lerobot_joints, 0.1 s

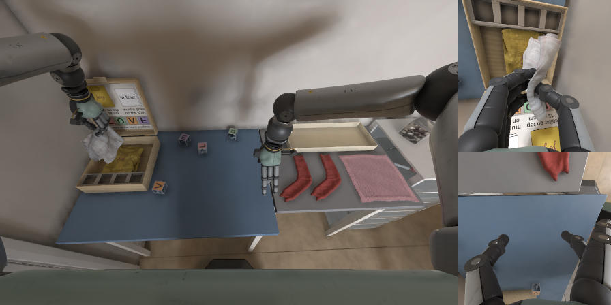R joints 100 30 -119 103 -62 5 -24, 499 -137 948, -3 6 -100, -99 -11 3, 90, tips 0 -54 145, 23 99 132, 0 53 146, -23 103 129. L joints 111 39 -137 57 -74 20 17, 626 528 1058, -1 21 -98, -4 98 21, 0, tips 0 5 143, 23 -6 144, 0 -13 147, -23 -6 145. Torso joints 826. Base. Head 0 52. Camera 131 1 1545, 61 0 -79, 0 -100 0
{"right_j1.pos": 99.5, "right_j2.pos": 29.8, "right_j3.pos": -118.6, "right_j4.pos": 103.2, "right_j5.pos": -62.2, "right_j6.pos": 5.5, "right_j7.pos": -24.2, "right_grip.pos": 71, "right_thumb_x.pos": 0.0, "right_thumb_y.pos": -54.1, "right_thumb_z.pos": 145.1, "right_index_x.pos": 23.0, "right_index_y.pos": 99.4, "right_index_z.pos": 132.0, "right_middle_x.pos": 0.0, "right_middle_y.pos": 53.2, "right_middle_z.pos": 146.1, "right_ring_x.pos": -23.0, "right_ring_y.pos": 102.7, "right_ring_z.pos": 128.7, "left_j1.pos": 111.0, "left_j2.pos": 39.3, "left_j3.pos": -137.1, "left_j4.pos": 56.9, "left_j5.pos": -73.9, "left_j6.pos": 20.0, "left_j7.pos": 17.4, "left_grip.pos": 0, "left_thumb_x.pos": 0.0, "left_thumb_y.pos": 5.1, "left_thumb_z.pos": 142.8, "left_index_x.pos": 23.0, "left_index_y.pos": -5.5, "left_index_z.pos": 144.5, "left_middle_x.pos": 0.0, "left_middle_y.pos": -12.5, "left_middle_z.pos": 146.9, "left_ring_x.pos": -23.0, "left_ring_y.pos": -6.0, "left_ring_z.pos": 144.7, "t1.pos": 825.6, "forward.pos": 0.0, "left.pos": 0.0, "turn_left.pos": 0.0, "pan.pos": 0.0, "tilt.pos": 52.1}

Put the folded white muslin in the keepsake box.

{"right_j1.pos": 99.5, "right_j2.pos": 29.7, "right_j3.pos": -118.7, "right_j4.pos": 103.1, "right_j5.pos": -62.2, "right_j6.pos": 5.5, "right_j7.pos": -24.2, "right_grip.pos": 71, "right_thumb_x.pos": 0.0, "right_thumb_y.pos": -53.8, "right_thumb_z.pos": 145.0, "right_index_x.pos": 23.0, "right_index_y.pos": 103.3, "right_index_z.pos": 128.2, "right_middle_x.pos": 0.0, "right_middle_y.pos": 53.3, "right_middle_z.pos": 146.2, "right_ring_x.pos": -23.0, "right_ring_y.pos": 102.8, "right_ring_z.pos": 128.6, "left_j1.pos": 108.9, "left_j2.pos": 39.3, "left_j3.pos": -138.6, "left_j4.pos": 52.2, "left_j5.pos": -72.5, "left_j6.pos": 20.3, "left_j7.pos": 13.8, "left_grip.pos": 0, "left_thumb_x.pos": 0.0, "left_thumb_y.pos": -1.7, "left_thumb_z.pos": 139.7, "left_index_x.pos": 23.0, "left_index_y.pos": -4.5, "left_index_z.pos": 144.0, "left_middle_x.pos": 0.0, "left_middle_y.pos": -5.1, "left_middle_z.pos": 144.5, "left_ring_x.pos": -23.0, "left_ring_y.pos": -5.2, "left_ring_z.pos": 144.4, "t1.pos": 825.6, "forward.pos": 0.0, "left.pos": 0.0, "turn_left.pos": 0.0, "pan.pos": 0.0, "tilt.pos": 52.2}
